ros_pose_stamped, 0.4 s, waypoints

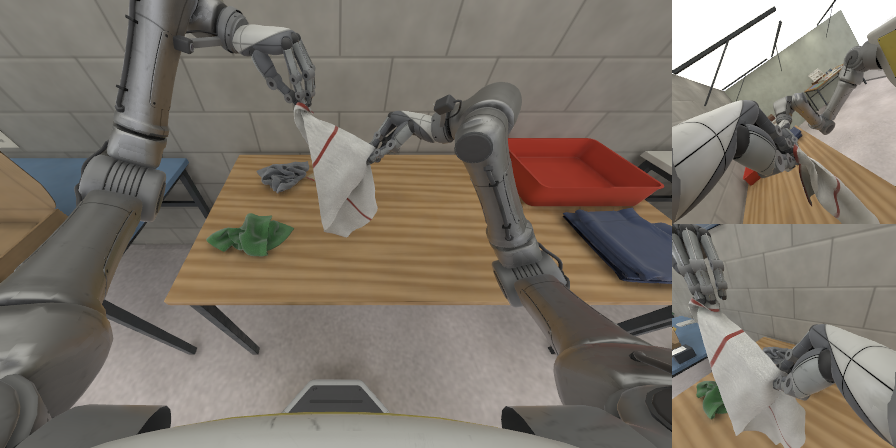R 606 -84 334, -6 66 -75, 96 25 14, 0, tips 17 42 135, 27 53 135, 8 51 135, -11 51 131. L 607 66 452, -15 -47 -87, 23 84 -49, 0, tips 16 -38 135, 25 -53 135, 9 -54 137, -12 -51 131. Base. Head 0 49. Camera 135 0 623, 66 0 -75, 0 -100 0
right_pose: {position: {x: 0.6057, y: -0.0839, z: 0.3339}, orientation: {x: -0.554, y: -0.755, z: -0.263, w: 0.233}}
right_gripper: {position: 0.0000}
right_thumb: {thumb_x: 0.0171, thumb_y: 0.0420, thumb_z: 0.1345}
right_index: {index_x: 0.0266, index_y: 0.0529, index_z: 0.1354}
right_middle: {middle_x: 0.0078, middle_y: 0.0512, middle_z: 0.1350}
right_ring: {ring_x: -0.0113, ring_y: 0.0513, ring_z: 0.1311}
left_pose: {position: {x: 0.6072, y: 0.0661, z: 0.4518}, orientation: {x: -0.133, y: -0.957, z: 0.252, w: 0.044}}
left_gripper: {position: 0.0000}
left_thumb: {thumb_x: 0.0164, thumb_y: -0.0382, thumb_z: 0.1352}
left_index: {index_x: 0.0247, index_y: -0.0530, index_z: 0.1353}
left_middle: {middle_x: 0.0091, middle_y: -0.0543, middle_z: 0.1367}
left_ring: {ring_x: -0.0117, ring_y: -0.0511, ring_z: 0.1310}
base: {forward: 0.0000, left: 0.0000, turn_left: 0.000}
head: {pan: 0.001, tilt: 0.848}

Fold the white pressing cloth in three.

right_pose: {position: {x: 0.6149, y: -0.1079, z: 0.3547}, orientation: {x: -0.592, y: -0.746, z: -0.260, w: 0.158}}
right_gripper: {position: 0.0003}
right_thumb: {thumb_x: 0.0221, thumb_y: 0.0780, thumb_z: 0.1174}
right_index: {index_x: 0.0185, index_y: 0.0318, index_z: 0.1243}
right_middle: {middle_x: 0.0058, middle_y: 0.0411, middle_z: 0.1290}
right_ring: {ring_x: -0.0112, ring_y: 0.0521, ring_z: 0.1318}
left_pose: {position: {x: 0.6163, y: 0.0610, z: 0.4455}, orientation: {x: -0.085, y: -0.965, z: 0.246, w: 0.030}}
left_thumb: {thumb_x: 0.0214, thumb_y: -0.0770, thumb_z: 0.1169}
left_index: {index_x: 0.0195, index_y: -0.0324, index_z: 0.1255}
left_middle: {middle_x: 0.0059, middle_y: -0.0421, middle_z: 0.1298}
left_ring: {ring_x: -0.0117, ring_y: -0.0518, ring_z: 0.1310}
base: {forward: 0.0000, left: 0.0001, turn_left: 0.000}
